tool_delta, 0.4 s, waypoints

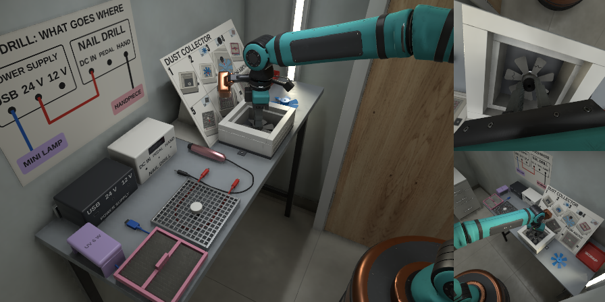R 94 566 860, 0 100 0, 0 0 -100, 22. Camera 621, -1 63 78, 100 1 0

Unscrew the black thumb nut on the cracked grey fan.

R501501499500499381478
